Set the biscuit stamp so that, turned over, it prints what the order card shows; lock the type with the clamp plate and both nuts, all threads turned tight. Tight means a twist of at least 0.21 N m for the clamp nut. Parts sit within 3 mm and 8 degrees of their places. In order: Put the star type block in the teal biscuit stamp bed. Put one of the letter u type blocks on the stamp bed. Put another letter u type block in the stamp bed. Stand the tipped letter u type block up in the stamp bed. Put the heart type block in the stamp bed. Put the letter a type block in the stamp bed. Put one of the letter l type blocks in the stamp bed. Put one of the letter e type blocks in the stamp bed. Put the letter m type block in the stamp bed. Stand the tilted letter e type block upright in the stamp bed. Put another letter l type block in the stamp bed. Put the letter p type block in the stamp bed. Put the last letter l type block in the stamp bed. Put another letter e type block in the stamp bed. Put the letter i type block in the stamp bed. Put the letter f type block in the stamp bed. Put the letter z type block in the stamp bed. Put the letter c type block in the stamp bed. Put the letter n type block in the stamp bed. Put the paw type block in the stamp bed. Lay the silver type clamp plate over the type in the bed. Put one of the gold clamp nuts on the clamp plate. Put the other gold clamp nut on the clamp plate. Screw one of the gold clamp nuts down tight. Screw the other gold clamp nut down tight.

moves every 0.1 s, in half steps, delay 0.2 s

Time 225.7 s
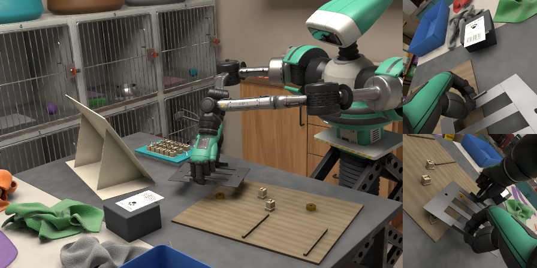C519 R496654632500600501463501407000t516542622i523555624m507555624r490543556l478542551e517603739 L485656599506599515536484592000t516458622i524445624m506444624r490457556l478459551e573596594

B511443426
B510444427
B510449433
B509457443
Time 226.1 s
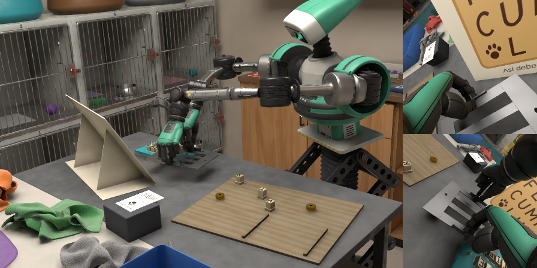C519 R474654678500600500445500417000t516542622i523555624m507555624r490543556l478542551e518603777 L457656647509599513554484583000t516458622i524445625m506444624r490457556l478459551e544596624

Li496513494 B507468457
B504480474
hold
hold
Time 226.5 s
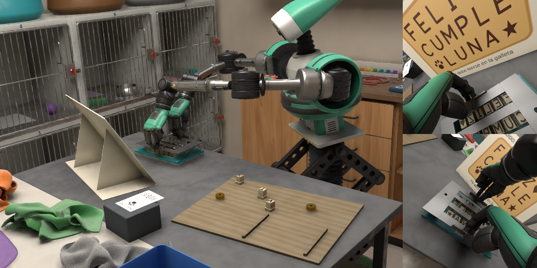C519 R467655709501600499435500424000t516542622i523555624m507555624r490543556l478542551e522603801 L446656681511599511564485575000t516458622i522445624m506445624r490457556l478459551e528596645

hold
Ri498492497m498489494
hold
hold
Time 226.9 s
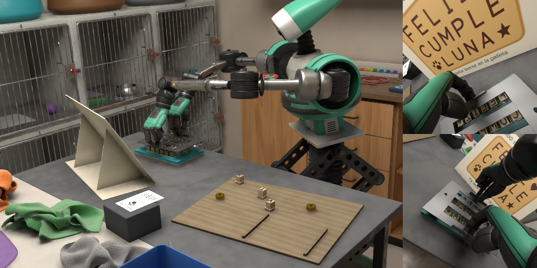C519 R467654707500600500435500424000t516542622i523555624m507555624r490543556l478542551e522603801 L446656679510599512564484575000t515458622i522445624m506445624r490457556l478459551e528596645

hold
hold
R498504486 L499502488
R496508478502502500500 L495508481502502500500e500518484
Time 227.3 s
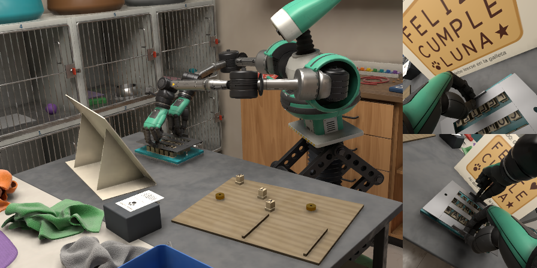C519 R467654708500600500435500424000t516542622i523555624m506555624r490543556l478542551e522603801 L446656680510599512564484575000t515458622i522445624m506445624r490457556l478459551e528596645

R495510481 L494510483e500522485
R496506491 L497506488e499516490
hold
L502498500
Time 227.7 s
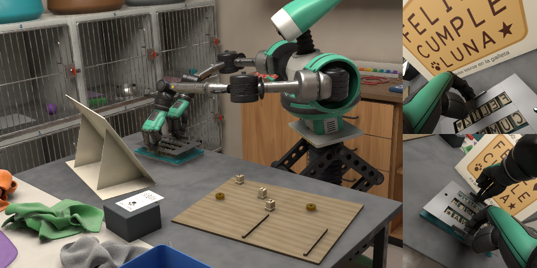C519 R466656705501600501434501425000t516542622i523555624m506555624r490543556l478542551e520604798 L445657677511599512565484574000t515458622i522445624m506445624r490457556l478459551e528599643

hold
hold
hold
R500504500499500502500 L500502500498498500500
R500508500 L502506500t502481492
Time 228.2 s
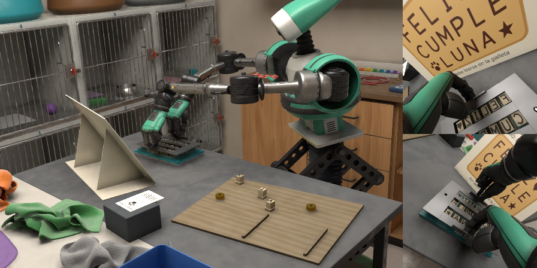C519 R466656705500600501434501425000t516542622i523555624m506555624r490543556l478542551e520604798 L445657677511599512565484574000t515458622i522445624m506445624r490457556l478459551e528599643

R500510500498498500500 L502508501e502514500
R500508500 L502506500e501518496
R500510500 L502508500500500500500
R500510500 L502508500
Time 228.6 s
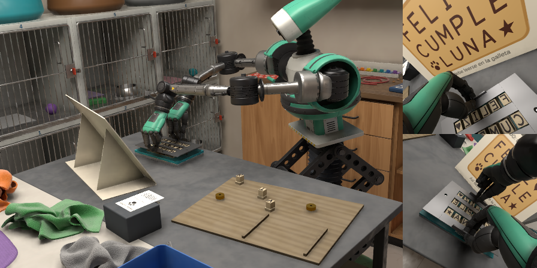C519 R466658705500600499435499424000t516542622i523555624m506555624r490543556l478542551e521604799 L445659677510599511564485575000t515458623i522445624m506445624r490457556l478459551e528601643

hold
hold
hold
R500504500t502519492i499493498m500490495 L500504500t502483492i500511495m499509495
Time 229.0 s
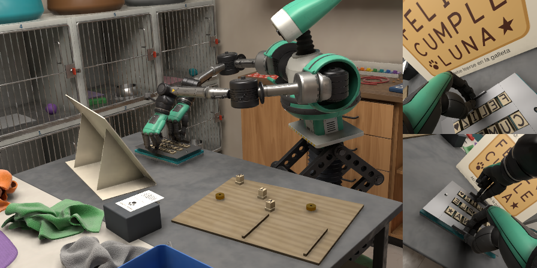C519 R466659705500600499435499424000t516542622i523555624m506555624r490543556l478542551e521605799 L445660677510599511564485575000t515458623i522445624m506445624r490457556l478459551e528602643

R500510500t502517493i500494498m500491496 L500510500t501485493i500510496m499508496
R500514500t502515494m499492496 L502514500t501487495i499509497m499507497
R500512500t502514494i499495498m499492496 L502512500t501488495i498507497m500506497
R500514500i499496498m499494496 L500508502
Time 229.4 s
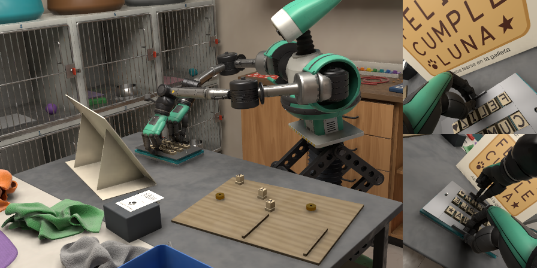C519 R466660705499600499435499424000t516542623i524555625m506554624r490543556l478542551e521606799 L445662677510599511564485575000t515458623i524445624m506445624r490457556l478459551e528603643

R500514500t501511496i499498499m500496498 L500506500t500491497i499506498m500504498
Rt500504499i500499500m500499500 Lt500497499i500502499m499502499
Rt500499500i500501500m500501500 Lt500501500i501500500m499500500
Ri501501500m500502500 L498502500500500500500t500502500i500499500m500499500
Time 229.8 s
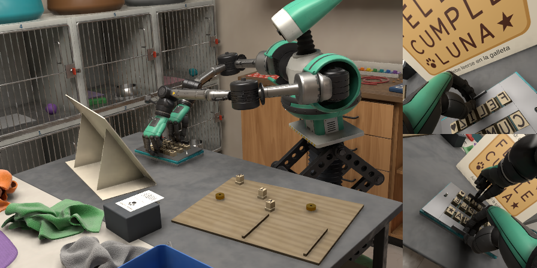C519 R466660705498600498435498424000t515540623i523555624m506554623r490543556l478542551e521606799 L445663677510599511564485575000t516458623i523444625m506444624r490457556l478459551e528604644

Rt500499500i501502500m500503501 Lt500502500i500498500m500498500
Rt500499499i500503500m500505501 Lm500498500
Ri500502500m500505502 Lt500501500
Rm500506502
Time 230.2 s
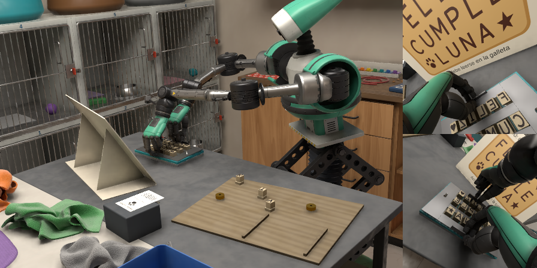C519 R466661705498600498435498424002t516538624i524556624m506553622r490543556l478542551e521606799 L445663677510599511564485575003t516461623i524443625m506443624r490457556l478459551e528604644

Rm500507503 L500500500t500502500
R500504502m500508503 L500492500
R500494502 L498482499
R500480500m500508503 L498470499
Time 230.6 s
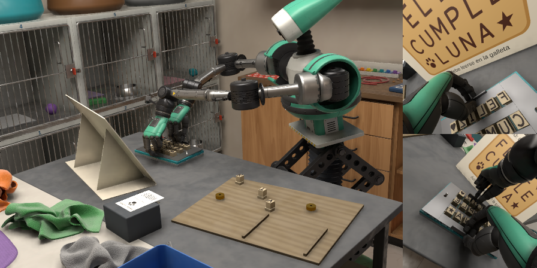C519 R466661705499600499435498424004t516537623i524558624m505554622r490543556l478542551e521606799 L446663677510599511564485575005t516461623i524442625m506442624r490457556l478459551e528604643

R500466498m500507503 L498462499t500502500r500502502l500501501
R501458498m500501501r500499501l500499501 L500456500t500503501i500499500m500499500r500501504l500501503
R502458500t500498501i500501501m501498500r500499502l501498504 L502456500r500503505l501502506
R502458501t499497502i500502501r500498506l500499503 L502454500t500503501i500498501m500499501r500501506l500500504
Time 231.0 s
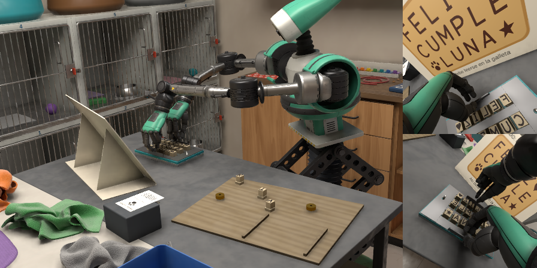C519 R466655705500600499435499424008t516537623i524558624m506562625r490543556l478542551e521604799 L445656677510599511564485575007t515464623i524442625m506441624r490459558l478459552e528600643

R500460502r500499504l501498505 L500454500l500500502
R500474500t500498501i500501500r500499507l500500503 L500470500r500500504l500500502
Rt500499500i500501500r500499505l500500503 Lm500499500r500500502
Rr500499503l500500502 Lr500500502
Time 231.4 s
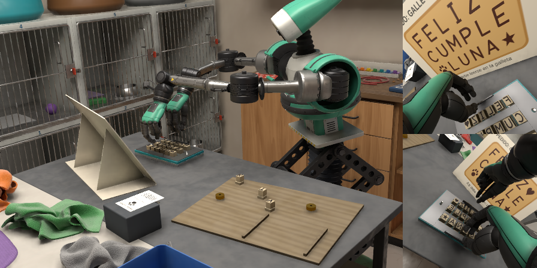C519 R466648705500600499435499424011t515534625i524559625m506560625r490541562l478540556e521602799 L445648677510599511564485575011t515466624i524440626m506440625r490460564l478460556e528597643

Rr500500502 L500500500l500500502
Lr500500501
Rl501500501
Ll501500501
R502500500
Rl500499501
hold
